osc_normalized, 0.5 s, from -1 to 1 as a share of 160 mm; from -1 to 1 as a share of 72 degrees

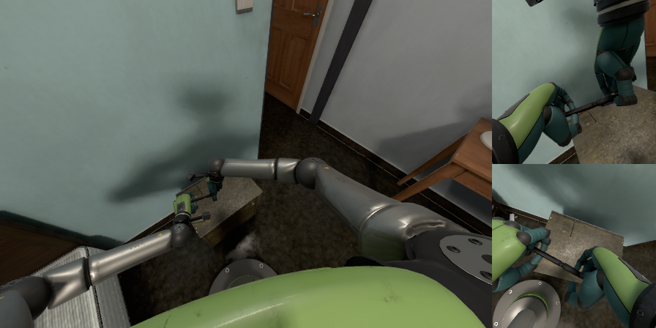R 477 48 226, -51 11 -85, 85 18 -49, 14, tips 17 27 107, 18 67 108, 6 44 74, -10 40 66, -22 39 59. L 484 134 228, 42 -19 -89, -90 -20 -38, 0, tips 18 -34 106, 19 -54 107, 7 -46 62, -10 -43 56, -22 -42 51. Camera 121 -19 949, 57 -15 -81, -25 -97 0

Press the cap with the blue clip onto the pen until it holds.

[0.032, -0.003, -0.001, 0.000, 0.000, 0.000, 0.87, 0.001, 0.032, 0.000, 0.005, -0.033, 0.001, 0.000, 0.000, 0.000, 0.000, 0.000, 0.000, 0.000, 0.000, 0.000, 0.000, 0.000, 0.000, 0.000, 0.000, 0.000, 1.00, 0.000, 0.000, 0.000, 0.000, 0.000, 0.000, 0.000, 0.000, 0.000, 0.000, 0.000, 0.000, 0.000, 0.000, 0.000]
